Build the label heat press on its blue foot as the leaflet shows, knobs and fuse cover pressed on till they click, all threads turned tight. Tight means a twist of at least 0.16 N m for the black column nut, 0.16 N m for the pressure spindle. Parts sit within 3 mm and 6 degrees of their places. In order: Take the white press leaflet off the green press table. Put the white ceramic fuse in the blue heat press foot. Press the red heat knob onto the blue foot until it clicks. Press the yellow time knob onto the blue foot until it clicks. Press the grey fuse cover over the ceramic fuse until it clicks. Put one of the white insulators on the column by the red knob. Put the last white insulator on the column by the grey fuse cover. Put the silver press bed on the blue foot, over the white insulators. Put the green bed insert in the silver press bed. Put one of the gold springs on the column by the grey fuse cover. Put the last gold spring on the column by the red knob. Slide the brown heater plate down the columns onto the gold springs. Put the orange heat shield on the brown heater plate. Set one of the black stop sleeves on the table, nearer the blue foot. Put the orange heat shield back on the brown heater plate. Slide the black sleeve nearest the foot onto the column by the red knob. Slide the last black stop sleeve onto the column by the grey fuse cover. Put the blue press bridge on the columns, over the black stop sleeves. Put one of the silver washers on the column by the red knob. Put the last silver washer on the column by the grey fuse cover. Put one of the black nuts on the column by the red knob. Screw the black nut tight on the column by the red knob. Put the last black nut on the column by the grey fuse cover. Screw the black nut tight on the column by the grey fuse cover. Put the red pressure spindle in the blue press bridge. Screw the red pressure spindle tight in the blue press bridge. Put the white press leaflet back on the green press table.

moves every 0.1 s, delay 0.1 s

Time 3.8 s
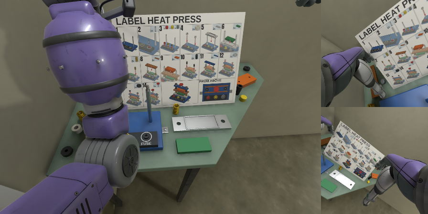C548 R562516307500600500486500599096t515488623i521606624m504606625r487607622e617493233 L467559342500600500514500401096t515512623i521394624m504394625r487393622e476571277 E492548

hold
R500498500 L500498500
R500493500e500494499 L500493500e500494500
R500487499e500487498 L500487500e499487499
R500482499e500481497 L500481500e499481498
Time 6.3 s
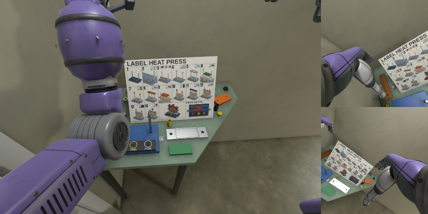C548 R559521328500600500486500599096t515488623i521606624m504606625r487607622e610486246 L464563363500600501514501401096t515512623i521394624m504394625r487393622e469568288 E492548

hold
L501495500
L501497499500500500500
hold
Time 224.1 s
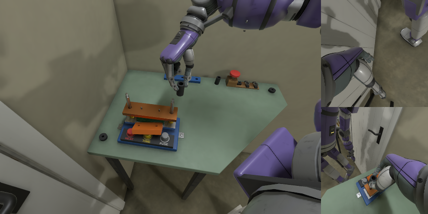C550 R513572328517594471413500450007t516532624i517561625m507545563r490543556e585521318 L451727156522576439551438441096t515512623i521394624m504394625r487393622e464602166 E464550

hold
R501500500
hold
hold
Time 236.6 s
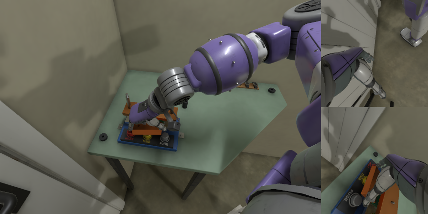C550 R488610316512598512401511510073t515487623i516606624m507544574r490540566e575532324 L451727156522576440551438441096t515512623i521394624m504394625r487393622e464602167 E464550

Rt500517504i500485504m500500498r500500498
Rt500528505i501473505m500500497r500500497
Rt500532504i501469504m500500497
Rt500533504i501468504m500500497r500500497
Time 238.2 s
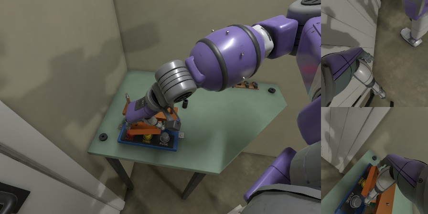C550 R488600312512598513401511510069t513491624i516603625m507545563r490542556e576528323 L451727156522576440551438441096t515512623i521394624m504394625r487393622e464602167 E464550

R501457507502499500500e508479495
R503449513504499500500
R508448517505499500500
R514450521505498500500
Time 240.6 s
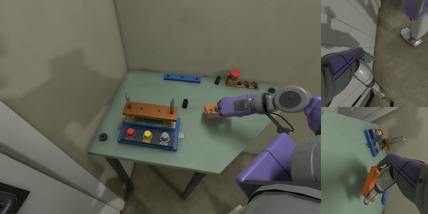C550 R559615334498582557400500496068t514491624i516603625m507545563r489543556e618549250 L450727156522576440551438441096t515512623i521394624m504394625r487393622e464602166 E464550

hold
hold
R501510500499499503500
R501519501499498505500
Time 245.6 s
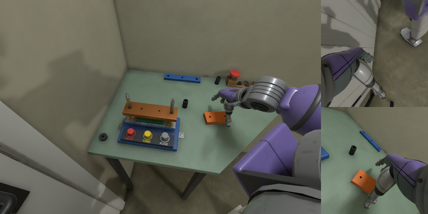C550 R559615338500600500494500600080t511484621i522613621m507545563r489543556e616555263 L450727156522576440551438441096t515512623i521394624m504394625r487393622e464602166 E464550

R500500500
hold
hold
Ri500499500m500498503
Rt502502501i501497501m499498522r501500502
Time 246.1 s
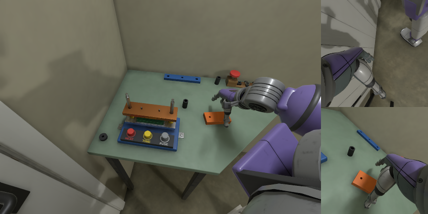C550 R559615338500600500495500600079t511484621i522612622m507545564r489543556e616555263 L451727156522576440551438441096t515512623i521394624m504394625r487393622e464602166 E464550

Rt503503501i502495502m498515549r501499505
Rt504503501i502497501m499547555r500499505
Rm501556538r500499505
Rr500499505
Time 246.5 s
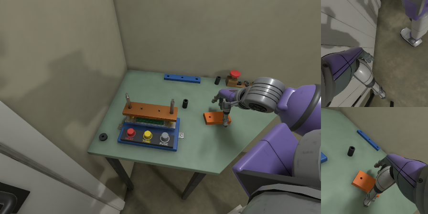C550 R559615338500600500495500600090t515487622i523602625m505582624r490542561e616555263 L451727156522576440551438441096t515512623i521394624m504394625r487393622e464602166 E464550

Rt500501501m501520501r500499505
Rm500512499
R500501500t500502501i501500500m500497500
R500506499t500508501i500494500m500488500
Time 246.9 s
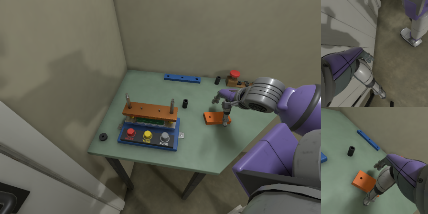C550 R559615338500600500495500600096t515488623i524601626m506603625r490541566e616555263 L451727156522576440551438441096t515512623i521394624m504394625r487393622e464602166 E464550

R500510498500499500500t500511501i500491500m500488500
R500508499t500513501i500492499m500495500
Ri500493499m500496500
Rt500505499i500497500
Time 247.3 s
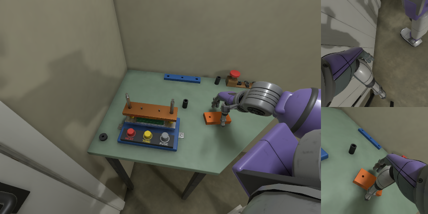C550 R559618338500600500494500600075t515501626i524591626m506591625r490541566e615555263 L451727156522576440551438441096t515512623i521394624m504394625r487393622e464602166 E464550

Rt500503498i500497500
Rt500502500i500495500m500496500
Rt500500499i500499500m500499500
Rt500505500i500499500m500498500
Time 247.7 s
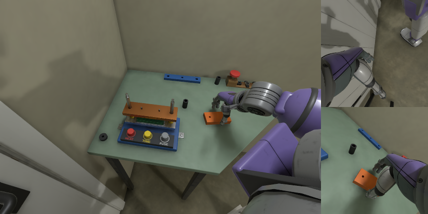C550 R559618338500600500494500600066t515505625i524586626m506587625r490541566e615556263 L451727156522576440551438441096t515512623i521394624m504394625r487393622e464602166 E464550

R501501500t500501500i500502500m500501500
R501505500
R500511500
R499513500m500501500
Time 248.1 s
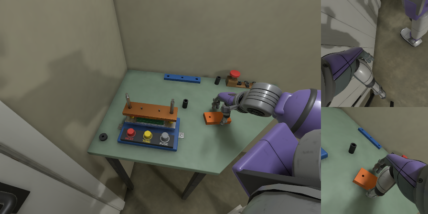C550 R559619338500600500494500600066t515507625i524588626m506587625r490541566e615556263 L451727156522576440551438441096t515512623i521394624m504394625r487393622e464602166 E464550

R500512500
R500508500e500499503
hold
hold
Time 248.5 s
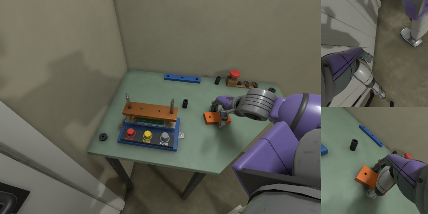C550 R559623338500600500494500600066t515506625i524588626m506588625r490541566e615556264 L451727156522576440551438441096t515512623i521394624m504394625r487393622e464602166 E464550

hold
Rt500505500i500495500m500494500
Rt500510500i500490500m500489500
Rt500511500i500489500m500488500
Rt500502500i500499500m500499500
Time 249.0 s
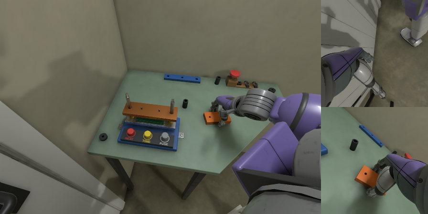C550 R559623338500600500494500600049t515514625i524579626m506578625r490541566e615556264 L451727156522576440551438441096t515512623i521394624m504394625r487393622e464602166 E464550

Rt500510499i500496500m500496499r500500498
Rt501521496i499491498m500491497r500500497
Rt502528493i499486497m500486496
Rr500500497
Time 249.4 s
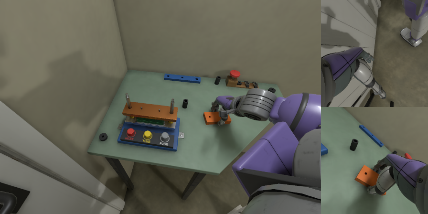C550 R559624338500600500494500600045t515518624i524578625m506578625r490541563e615556264 L451727156522576440551438441096t515512623i521394624m504394625r487393622e464602166 E464550

Rt502527493i499485498m499484496r500500497
hold
Rt502527493r500501497
Rt502526493m500485496
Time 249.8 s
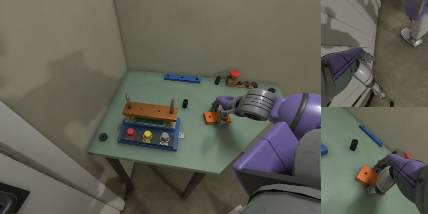C550 R559623338500600500494500600044t515518624i524577625m506577625r490541560e615556264 L451727156522576440551438441096t515512623i521394624m504394625r487393622e464602166 E464550

Rt501523495i499488498m500487497r500501497
R500496500t501520496i499490499m500489498
R499488501t501519497m500490498r500501498
R496485503t501517497i499491499
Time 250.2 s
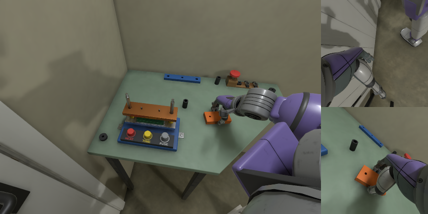C550 R559622338500600500494500600045t515517624i524577626m506577625r490542557e615556264 L451727156522576440551438441096t515512623i521394624m504394625r487393622e464602166 E464550

R493488505500501500500t501516497i499492499m500491498r500501499e500493512
R484487510500502500500t500514498i500493499m500492498e498486529
R472481517500502500500i500494499e493474551
R462476521500503500500t501516497i500493499e486462566
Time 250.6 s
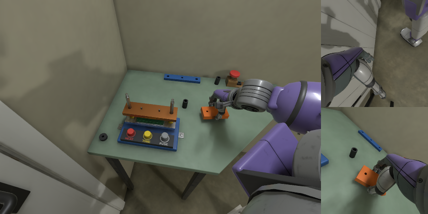C550 R553616341499600500496500600045t515516625i524577626m507577625r490543556e615552270 L450727156522576440551438441096t515512623i521394624m504394625r487393622e464602167 E464550

R457475519500503500500t501517497e476459568
R454474516500503500500t501518497i499492499m499491498e469463563
R453475512500503500500t501520496i499491498m499490497
R454476508500503500500e463477544
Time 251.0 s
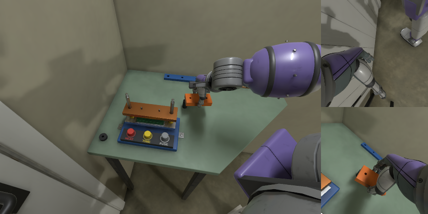C550 R533604349499600500501500600045t515517624i524576626m506577625r490543556e602533303 L451727156522576439551438441096t515512623i521394624m504394625r487393622e464602166 E464550

R454476505500503500500t502520496e461485539 Le502500497
R451477501500503500500t502522495i499490498m500489497e457488536
R452479496500503500500t502524495
R452480491500503500500i499489499m500488497
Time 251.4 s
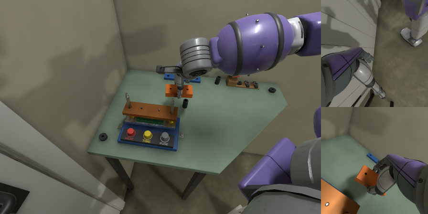C550 R515596350499600500505500600045t515517624i524576625m506576625r490543556e589528315 L451727156522576440551438441096t515512623i521394624m504394625r487393622e464602165 E464550

R453484484500504500500
R458489475500504500500i499489498
R466496466500504500500t501522495m499489497e454490516
R477502464500504500500t501521496i499490498e460491511 Le499500501
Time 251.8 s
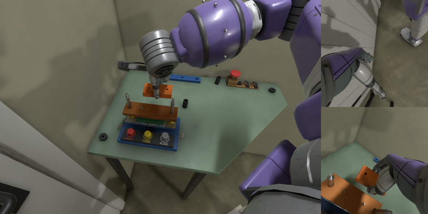C550 R495590340499600500512500599045t515517624i524576625m506576625r490543556e564522327 L451727156522576440551438441096t515512623i521394624m504394625r487393622e465602165 E464550

R488506467500503500500t501520496e469497506
R496506477500502500500t501521495
R500505489
hold
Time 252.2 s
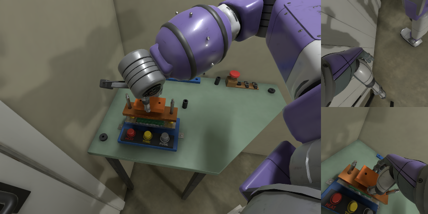C550 R492593330499600501515499599045t515517624i524576625m506576625r490543556e555523330 L450728156522576439551438441096t515512623i521394624m504394625r487393622e464602167 E464550

R500499500499500500500t502523495
Rt502524495i499489498m500488497
hold
R500501500
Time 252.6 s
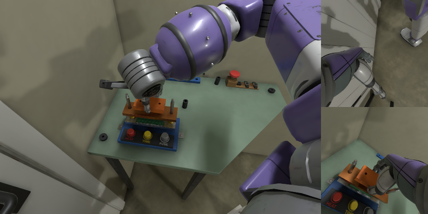C550 R491593330499600500516500599045t516517624i524576625m506576625r490543556e556523330 L450728156522576440551438441096t515512623i521394624m504394625r487393622e464602167 E464550

R499504499501499499500t501523496
R499507499
R499508500501499500500
R500509501t501521496i499491499m500490497
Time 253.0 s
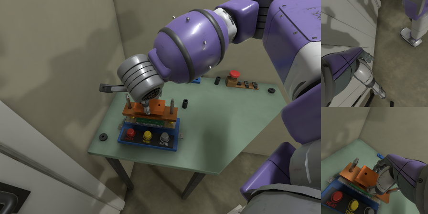C550 R491595330500600501514499599045t515517625i524576625m506576625r490543556e554524330 L451728156522576440551438441096t515512623i521394624m504394625r487393622e464602167 E464550

R501509500t501520496
R500507500t501519496i499492499
Rm500491498
hold
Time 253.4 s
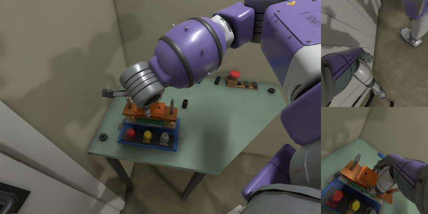C550 R491598330500600501514499599045t515517624i523577625m506576625r490543556e554526330 L450728156522576439551438441096t515512623i521394624m504394625r487393622e464602167 E464550

Rt501521496i499491498m500490497
hold
R500500500t500511499i500495500m500494499
Rt500499500i500500501m500500501
Ri500501500m500501500
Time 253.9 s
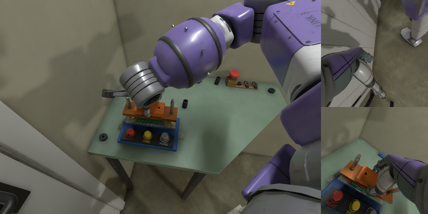C550 R491598330500600501514499599045t515517624i523577625m507577625r490543556e554526330 L450728156522576440551438441096t515512623i521394624m504394625r487393622e464602167 E464550

Rt500499500i500502500m500501500
Rt500499500i500502500m500502500
Rt500498500i500503500m500503500
Rt500492500i500508500m500508500r500498504
Ri500507500r500499505
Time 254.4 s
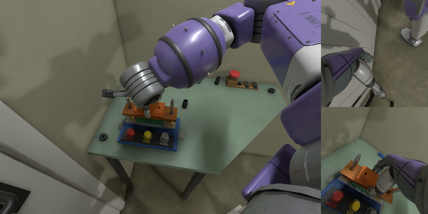C550 R491598330500600501514499599052t515513625i524581626m507580626r490543556e554526330 L450728156522576440551438441096t515512623i521394624m504394625r487393622e463602167 E464550

Rr500499505
Rr500499505
Rr500499505
Rr500499504
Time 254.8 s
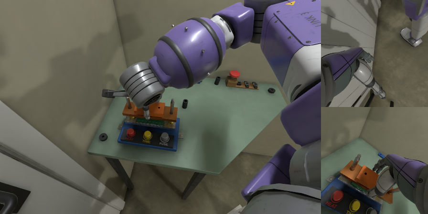C550 R491598330500600501514499599065t515507625i524587626m507587626r490541563e554526330 L450728156522576440551438441096t515512623i521394624m504394625r487393622e464602167 E464550

hold
hold
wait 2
R500494500
R500485500
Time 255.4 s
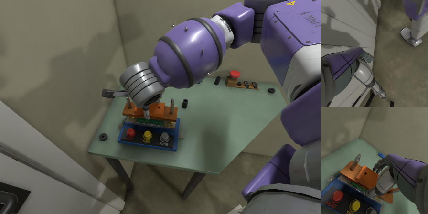C550 R491598330500600501514499599065t515506625i524587626m507587626r490540566e554526330 L450728156522576440551438441096t515512623i521394624m504394625r487393622e464602167 E464550

R499473503e504484498
R497462508e503478496
R493456513
R491455517
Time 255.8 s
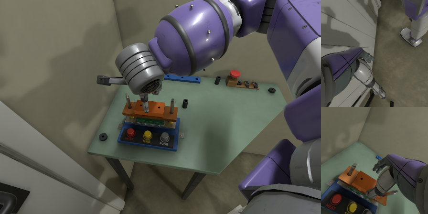C550 R490585332500600502514498599065t515506625i524587626m507587626r490540566e556517329 L450727156522577440551438441096t515512623i521394624m504394625r487393622e464602167 E464550

R491467518
R493485514
R496498508
R498501504
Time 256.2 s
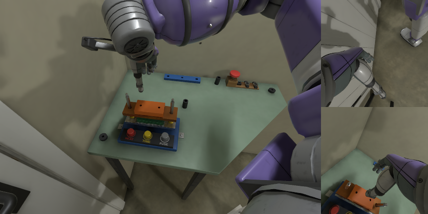C550 R487574338500600501514499599065t515506625i524587626m507587626r490540566e557514328 L450727156522576440551438441096t515512623i521394624m504394625r487393622e464602167 E464550

hold
hold
hold
B498500495
B495499481
